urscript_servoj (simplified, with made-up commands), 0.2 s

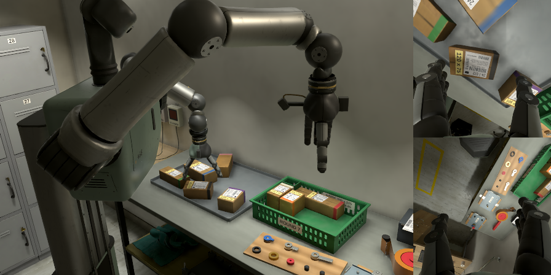R joints 134 0 -122 76 -71 50 71, 559 -1 476, 0 0 -100, 0 100 0, 126, tips 0 -75 145, 23 74 147, 0 74 147, -23 74 147. L joints 78 122 -116 118 -55 -10 -95, 138 572 108, 0 0 -100, 100 7 0, 126, tips 0 76 145, 23 -74 147, 0 -74 147, -23 -74 147. Torso joints 869. Base. Camera 480 -877 869, -19 91 -37, 98 18 -7
right: servoj([2.3385, -0.0047, -2.1353, 1.3205, -1.2467, 0.8779, 1.2450])
right: rq_move(0)
right: set_thumb([0.000, -0.075, 0.145])
right: set_index([0.023, 0.074, 0.147])
right: set_middle([0.000, 0.074, 0.147])
right: set_ring([-0.023, 0.074, 0.147])
left: servoj([1.3650, 2.1364, -2.0240, 2.0560, -0.9546, -0.1793, -1.6625])
left: rq_move(0)
left: set_thumb([0.000, 0.076, 0.145])
left: set_index([0.023, -0.074, 0.147])
left: set_middle([0.000, -0.074, 0.147])
left: set_ring([-0.023, -0.074, 0.147])
set_torso([0.869])
set_base([0.000, 0.000, 0.0000])

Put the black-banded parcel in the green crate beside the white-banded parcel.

right: servoj([2.3372, -0.0063, -2.1371, 1.3177, -1.2460, 0.8781, 1.2441])
left: servoj([1.3653, 2.1505, -2.1071, 2.0173, -0.8677, -0.1827, -1.7820])
left: set_thumb([0.000, 0.075, 0.145])
left: set_ring([-0.023, -0.073, 0.147])
set_torso([0.870])
set_base([0.000, 0.000, 0.0001])
